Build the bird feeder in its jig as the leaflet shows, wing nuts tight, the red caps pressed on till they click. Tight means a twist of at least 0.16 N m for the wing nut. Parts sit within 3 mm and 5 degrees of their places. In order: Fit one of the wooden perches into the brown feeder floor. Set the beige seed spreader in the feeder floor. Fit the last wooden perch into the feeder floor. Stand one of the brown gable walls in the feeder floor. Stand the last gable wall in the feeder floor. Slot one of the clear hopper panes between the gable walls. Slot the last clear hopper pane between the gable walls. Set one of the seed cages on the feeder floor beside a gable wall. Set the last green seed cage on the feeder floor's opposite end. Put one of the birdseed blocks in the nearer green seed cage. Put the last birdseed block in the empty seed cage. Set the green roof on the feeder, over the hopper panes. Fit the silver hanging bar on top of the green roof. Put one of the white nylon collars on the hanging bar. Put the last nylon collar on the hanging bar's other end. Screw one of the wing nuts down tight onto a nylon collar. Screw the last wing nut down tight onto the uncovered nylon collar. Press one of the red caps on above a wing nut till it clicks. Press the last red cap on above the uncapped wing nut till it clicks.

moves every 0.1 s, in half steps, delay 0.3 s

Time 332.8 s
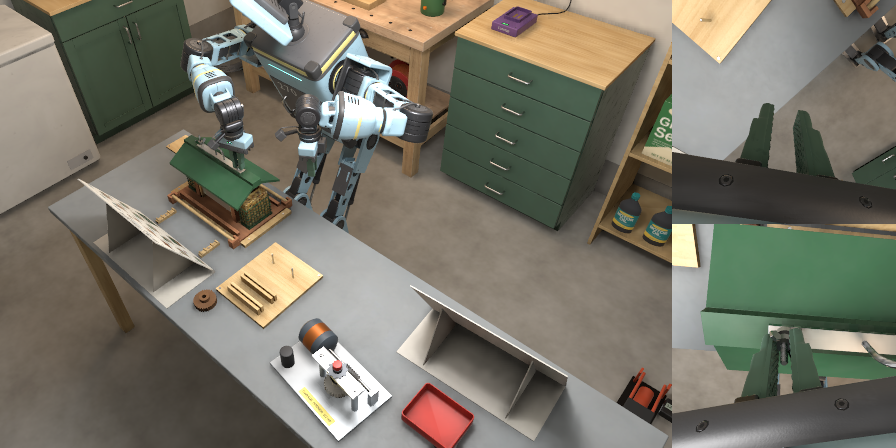C545 R409799615500600500419500558013e375736684 L472779586500600500517500599020e546743596

hold
R500502502500506500500
hold
R500502502500502500511
hold
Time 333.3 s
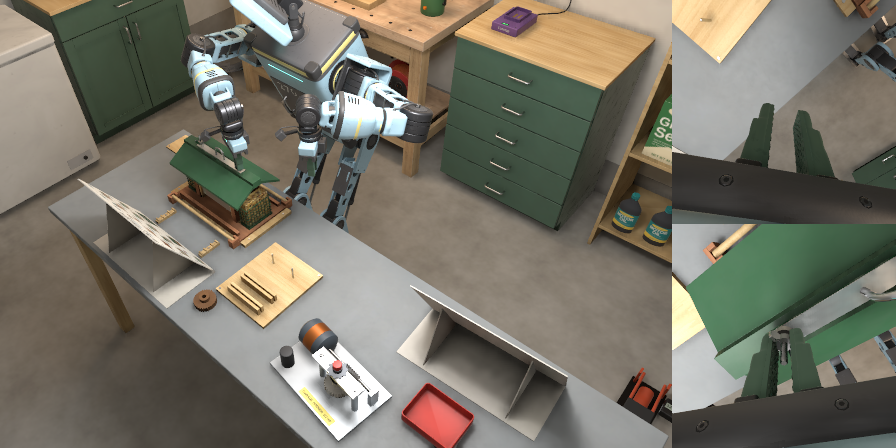C545 R409799615500600500454500589013e376734684 L472779586500600500517500599020e546743596

R500500500500502500500
hold
hold
hold
R500472500
